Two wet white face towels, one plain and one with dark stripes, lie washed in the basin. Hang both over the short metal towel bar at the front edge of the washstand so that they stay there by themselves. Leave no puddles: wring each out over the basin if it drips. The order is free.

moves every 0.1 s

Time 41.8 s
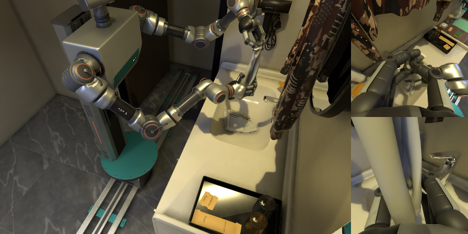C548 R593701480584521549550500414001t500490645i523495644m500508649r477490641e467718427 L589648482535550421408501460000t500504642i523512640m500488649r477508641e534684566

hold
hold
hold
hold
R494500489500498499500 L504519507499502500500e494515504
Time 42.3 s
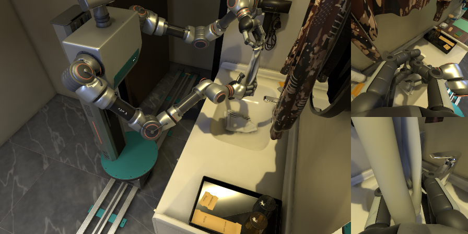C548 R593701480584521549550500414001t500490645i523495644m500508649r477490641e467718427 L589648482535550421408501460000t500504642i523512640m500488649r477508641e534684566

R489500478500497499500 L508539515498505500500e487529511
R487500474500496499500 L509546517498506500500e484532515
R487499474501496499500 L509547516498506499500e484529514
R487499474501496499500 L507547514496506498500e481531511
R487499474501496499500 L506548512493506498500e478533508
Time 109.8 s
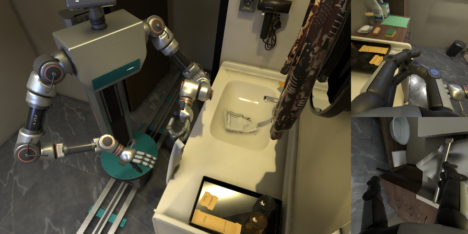C548 R459772407579556475553417483126t500424645i523574647m500574647r477574647e333723401 L497697395474534410404500528000t500498639i523512639m500486651r477510640e530721517

hold
hold
hold
hold
hold
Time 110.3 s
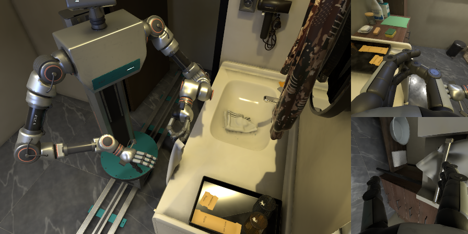C548 R459772407579556475553417483126t500424645i523574647m500574647r477574647e333723401 L497698395474534410404500528000t500498639i523512639m500486651r477510640e530721517

hold
hold
hold
hold
hold
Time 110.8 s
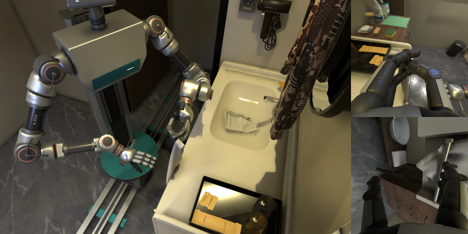C548 R459772407579556475553417483126t500424645i523574647m500574647r477574647e333723401 L497698395474534410404500528000t500498639i523512639m500486651r477510640e530721517

hold
hold
R492496490507502497500t500506500i500495500m500495500r500495500 L499505501
R483492480513503494500t500511500i500489500m500489500r500489500 L497511501
R480491477515503492500t500511499i500489500m500488500r500488500 L496513501
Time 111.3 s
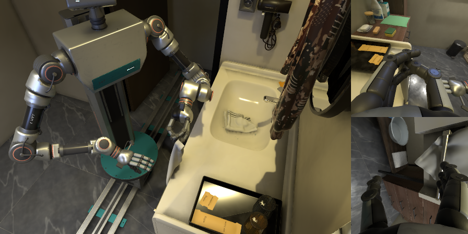C548 R455770403581555478549417474121t500429646i523568647m500569647r477568647e328720400 L497700395474534410404500528000t500498639i523512639m500486651r477510640e529722518

R481491477515503492500t500508499i500496500m500496500r500496500 L496513501
R483491478516504493500t500500499i500497499m500497499r500497499 L497513502
R485492479516504494500t500500499m500498500r500499500 L497513502
R488493479516503494500t500501500i500498500 L497513501
R489492479516503494500t500501500i500499500r500498500 L497512501
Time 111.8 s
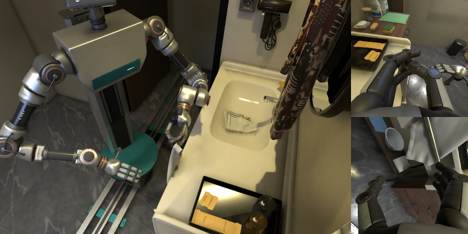C548 R446766391586549489536424446108t500435645i523561646m500561647r477561647e316712401 L495707396474534410404500528000t500498639i523512639m500486651r477510640e527724521

R491492480516503495500t500508502i500495501m500495501r500495501 L498507501
R493493480516503495500t500502500i500499500m500499500r500499500
R494492480516502495500i500501500m500501500r500501500 L500500500
R495492481516502496500
R496493481516502496500
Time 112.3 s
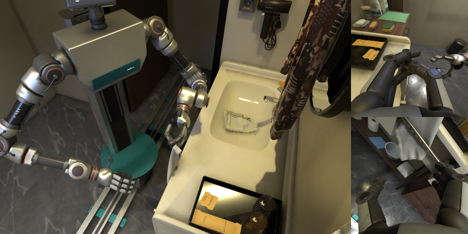C548 R443761381590543499527442423104t500438645i523560647m500560647r477560647e313706398 L495709396474534410404500528000t500498639i523512639m500486651r477510640e526725522

R496493481516502496500
R497493481517502497500r500501500
R497493482517502497500
R497493482516503496500e503495493
R496494481516503496500e503497494
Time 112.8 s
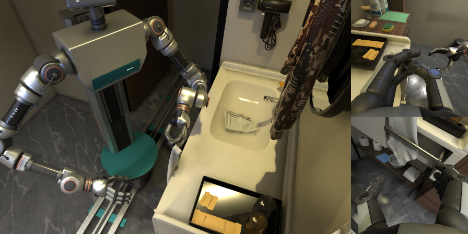C548 R441758372593536507521465409105t500438645i523561647m500561647r477561647e314701392 L495709396474534410404500528000t500498639i523512639m500486651r477510640e526725522

R496493481517502496500e505495491
R497492481517502496500e506494491
R497493482516502497500e506496492
R497494484515502497500 L500500500
R498497490510501498500
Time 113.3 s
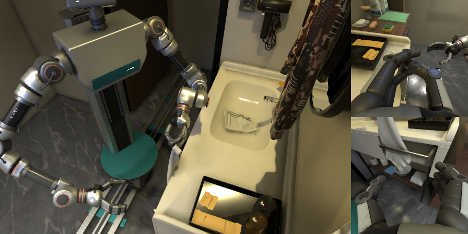C548 R439753361596525514515497401105t500438645i523561647m500561647r477561647e317698387 L495709396474534410404500528000t500498639i523512639m500486651r477510640e527725522

R500498496
hold
hold
hold
hold
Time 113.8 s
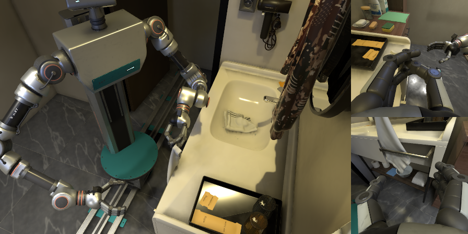C548 R439753360596524514515500401105t500438645i523561647m500561647r477561647e318698387 L495709396474534410404500528000t500498639i523512639m500486651r477510640e527725522

hold
hold
hold
hold
L504500511
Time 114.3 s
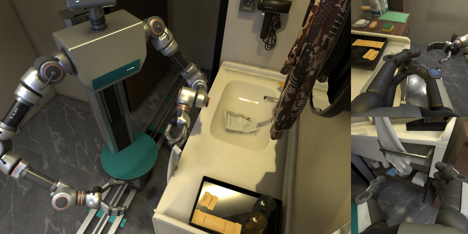C548 R439753360596524514515500401105t500438645i523561647m500561647r477561647e318698387 L495709396474534410404500528000t500498639i523512639m500486651r477510640e527725522

L506501521500501500500
L501502524500501499500
L493504522500501498500e498503520
L475507517499502495500e490508512
L460512512499504492500e485512505
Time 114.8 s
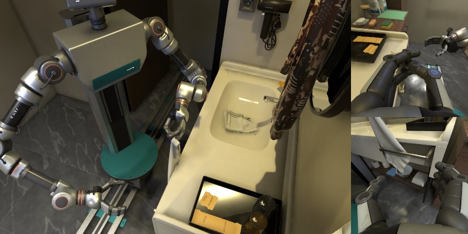C548 R439753360596524514515500401105t500438645i523561647m500561647r477561647e318698387 L491711407473535410405505530000t500498639i523512639m500486651r477510640e526726532

L455516511499504491500
L456520512499504491500
L460525514498505491500
L463530514498505490500
L467534513499504490500
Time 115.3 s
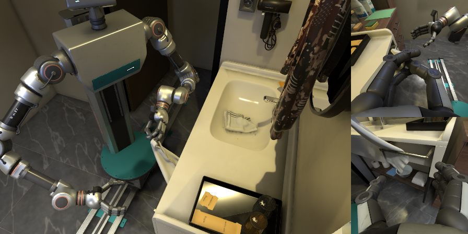C548 R439753360596524514515500401105t500438645i523561647m500561647r477561647e318698387 L468724414473537411410522537000t500498639i523512639m500485651r477510640e516733537

L470537511499504491500
L475541510499505491500
L480545509499505491500
L485547507499505491500e487505513
L490547504499505490500e480508514
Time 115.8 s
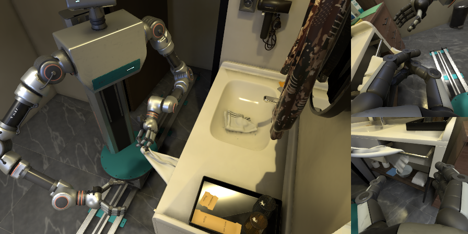C548 R439753360596524514515500401105t500438645i523561647m500561647r477561647e318698387 L455747419472539413419539544000t500497639i523512639m500485651r477510640e508737544

L495548502498505490500e480507511
L500549500498505491500e492503505
L506548498499504491500e507498495
L510546497499504491500e517494488
L513542496499505491500e521492483
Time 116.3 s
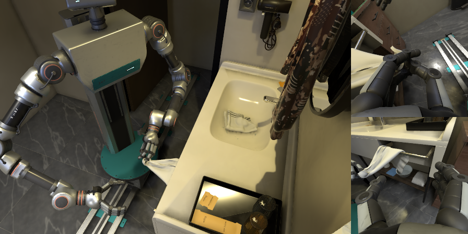C548 R439753360596524514515500401105t500438645i523561647m500561647r477561647e318698387 L456774418472542414431554549000t500497639i523512639m500485651r477510640e507737544

L517538494499505492500
L519535493499504492500
L519531493499503493500
L512518496500502496500
L504506498
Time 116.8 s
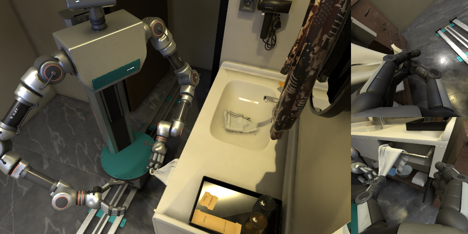C548 R439753360596524514515500401105t500438645i523561647m500561647r477561647e318698387 L465791415472543414442564551000t500497639i523512639m500485651r477510640e517733534

hold
hold
hold
hold
hold
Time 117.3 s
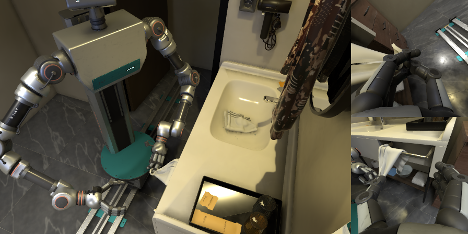C548 R439753360596524514515500401105t500438645i523561647m500561647r477561647e318698387 L465791415472544415443563552000t500497639i523512639m500485651r477510640e517733533

L504504499
L509509497t500488493i500500501r500499501
L512511496t500499498i500489504m500517492r500489504
L511510496t500522505i500468508m500496496r500471507
L506506497t500537506i500456506m500483496r500460506
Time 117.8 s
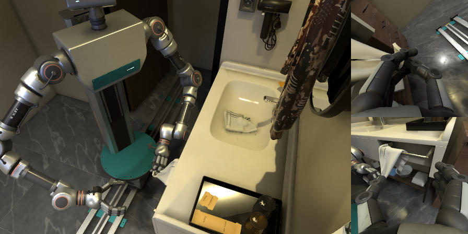C548 R439753360596524514515500401105t500438645i523561647m500561647r477561647e318698387 L469795413472544415442563552000t500500639i523502644m500485650r477500643e520730529

Lt500538506m500482496r500469503
Lt500528502m500478497r500480500
Lt500514500i500490499m500487498r500488499
Lt500505500m500495500r500493500
Li500497500m500501501
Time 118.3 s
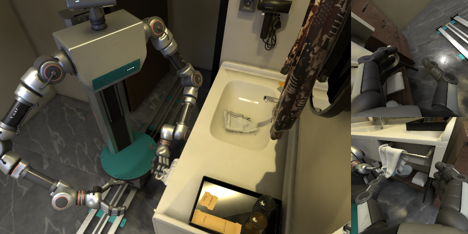C548 R439753360596524514515500401105t500438645i523561647m500561647r477561647e318698387 L470796413471544415442563552057t500537645i523466647m500462645r477467646e521730528

hold
hold
hold
L500499502
L500494509
